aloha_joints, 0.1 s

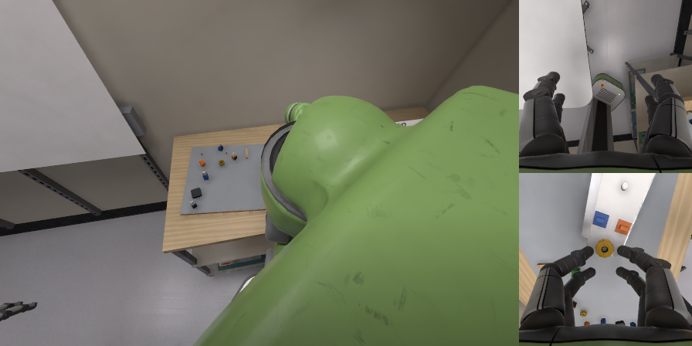R joints 65 -29 88 49 128 137 -63, 244 -545 124, 0 0 -100, -60 80 0, 33, tips 19 -24 147, 18 25 147, -18 24 147, -18 -24 146. L joints 16 -3 76 45 107 163 -148, 515 323 202, 0 0 -100, 52 -85 0, 126, tips 18 74 147, 18 -74 147, -18 -74 147, -18 74 147. Torso joints 798. Base. Head -56 55. Camera 73 -60 774, 32 -48 -82, -83 -56 0
[0.282, -0.045, 1.323, 0.782, 1.865, 2.844, -2.586, 1.00, 0.018, 0.074, 0.147, 0.018, -0.074, 0.147, -0.018, -0.074, 0.147, -0.018, 0.074, 0.147, 1.132, -0.508, 1.530, 0.849, 2.242, 2.383, -1.097, 0.26, 0.019, -0.024, 0.147, 0.018, 0.025, 0.147, -0.018, 0.024, 0.147, -0.018, -0.024, 0.146, 0.798, 0.000, 0.000, 0.000, -0.978, 0.961]

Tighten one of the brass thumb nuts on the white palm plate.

[0.283, -0.045, 1.323, 0.783, 1.865, 2.844, -2.586, 1.00, 0.018, 0.074, 0.147, 0.018, -0.074, 0.147, -0.018, -0.074, 0.147, -0.018, 0.074, 0.147, 1.134, -0.508, 1.524, 0.853, 2.245, 2.379, -1.091, 0.26, 0.019, -0.024, 0.147, 0.018, 0.024, 0.146, -0.018, 0.024, 0.147, -0.018, -0.024, 0.146, 0.798, 0.000, 0.000, 0.000, -0.977, 0.960]
